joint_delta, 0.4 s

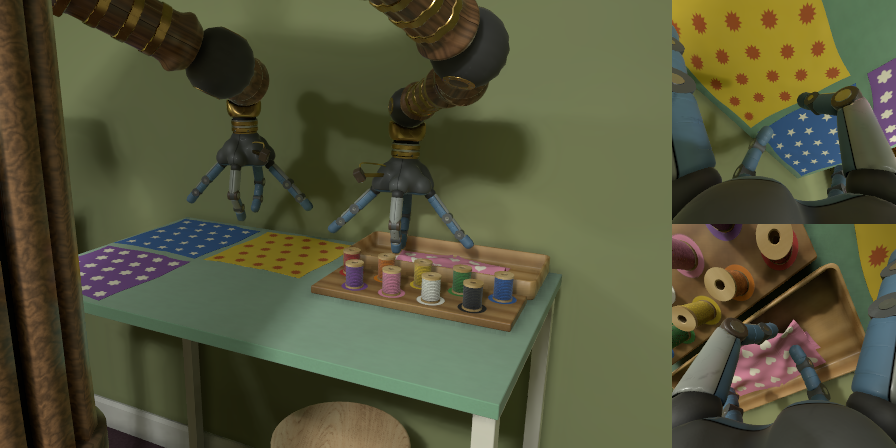R joints 22 67 -92 56 75 -81 26, 793 -148 840, -11 0 -99, 98 19 -10, 31, tips 0 -25 179, 146 0 158, 0 26 179, -143 0 160. L joints -39 63 87 74 -62 -84 -24, 781 223 872, 1 -1 -100, -98 -19 -1, 59, tips 0 39 179, 146 0 158, 0 -40 179, -146 0 158. Torso joints 437. Base. Camera -404 -599 1232, 86 43 -27, 45 -89 0

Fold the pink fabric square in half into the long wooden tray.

R475486490450501527481499t500500500i500500500m500500500r496500496 L500499500499500501500501t500500500i500500500m500500500r500500500 T501 B500500500
